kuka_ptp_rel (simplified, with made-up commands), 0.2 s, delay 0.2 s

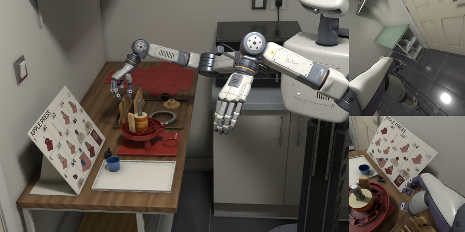R joints -37 62 72 72 79 -76 -8, 304 -777 200, 16 21 -96, 83 -56 1, 23, tips 15 28 124, 24 66 125, 7 65 125, -10 40 66, -21 39 59. L joints 102 1 -69 69 59 -98 61, 621 -71 417, 0 0 -100, -100 0 0, 96, tips 15 12 123, 21 -106 124, 4 -106 125, -13 -107 122, -28 -104 102. Torso joints 721. Base. Camera 1675 530 1059, -71 -54 -46, -59 81 -4

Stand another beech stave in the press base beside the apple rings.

R: PTP_REL {A1 0.21, A2 -0.45, A3 0.06, A4 -3.87, A5 -3.59, A6 3.11, A7 3.18}
R: GRIP(22.8)
